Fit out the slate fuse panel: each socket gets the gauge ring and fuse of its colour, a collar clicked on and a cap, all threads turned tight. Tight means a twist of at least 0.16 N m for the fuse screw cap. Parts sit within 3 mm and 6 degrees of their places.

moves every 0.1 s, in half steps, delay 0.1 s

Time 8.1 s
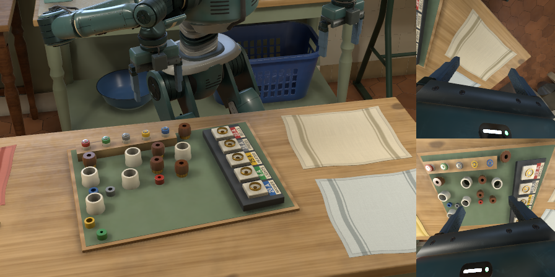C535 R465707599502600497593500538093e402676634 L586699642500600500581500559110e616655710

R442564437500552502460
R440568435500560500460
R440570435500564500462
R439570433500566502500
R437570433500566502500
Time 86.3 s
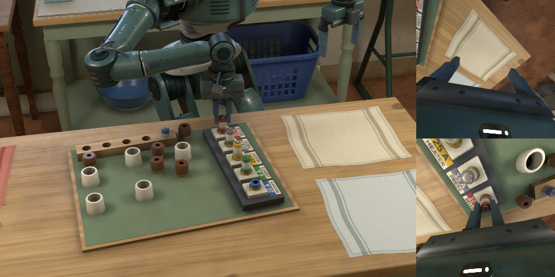C535 R506739618499600499400499493026e432695614 L586699642500600500581500559110e616655710

hold
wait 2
R500478500
R496456499
R476446499
R452456500
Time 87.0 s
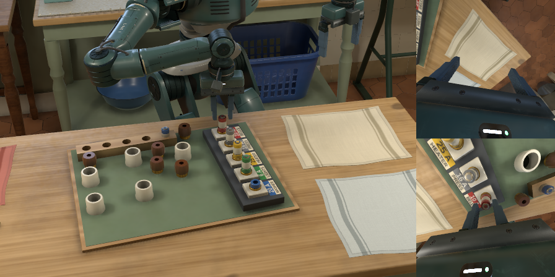C535 R506735618499600498400499494031e433693613 L586699642500600500581500559110e616655710

R428484501
R414512503502500500500
R402528502
R397530501
R403528502
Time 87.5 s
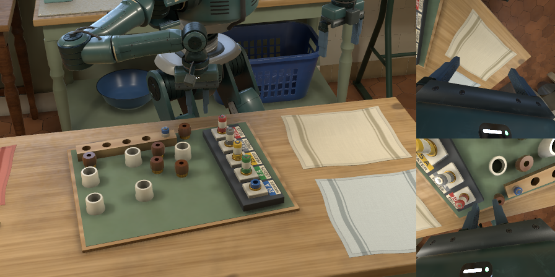C535 R487732618500600499400500494031e413685624 L586699642500600500581500559110e616655710

R420526502
R440526501
R460524501
R480514500
hold
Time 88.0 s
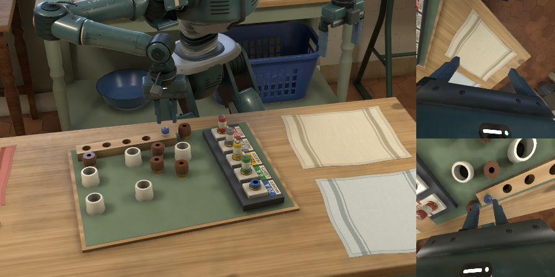C535 R468739619500600500400500494031e397673640 L586699642500600500581500559110e616655710

hold
hold
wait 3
R500518500
R500536500500502502500
R500540500
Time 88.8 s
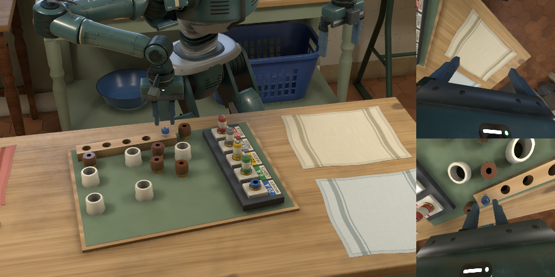C535 R467741619500600500400500494031e397673641 L586699642500600500581500559110e616655710

R500534498
R500520500
hold
hold
R500500500500500500481
